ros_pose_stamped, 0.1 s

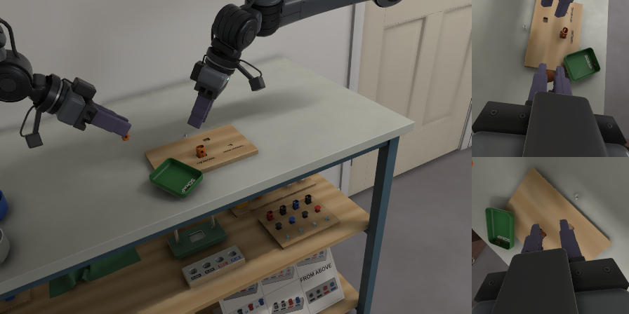R 338 -36 81, 35 32 -88, 40 -90 -17, 30. L 410 110 120, -35 -63 -69, -88 48 0, 14. Base. Camera -183 527 478, 51 -66 -55, -83 -56 -9
right_pose: {position: {x: 0.3384, y: -0.0357, z: 0.0812}, orientation: {x: -0.952, y: -0.181, z: -0.210, w: 0.127}}
right_gripper: {position: 0.0303}
left_pose: {position: {x: 0.4101, y: 0.1097, z: 0.1196}, orientation: {x: 0.467, y: -0.792, z: 0.201, w: 0.338}}
left_gripper: {position: 0.0143}
base: {forward: 0.0000, left: 0.0000, turn_left: 0.000}

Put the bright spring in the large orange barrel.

right_pose: {position: {x: 0.3677, y: -0.0459, z: 0.0829}, orientation: {x: -0.984, y: -0.041, z: -0.147, w: 0.086}}
left_pose: {position: {x: 0.4101, y: 0.1102, z: 0.1197}, orientation: {x: 0.467, y: -0.791, z: 0.202, w: 0.339}}
left_gripper: {position: 0.0000}
base: {forward: -0.0002, left: -0.0001, turn_left: 0.000}
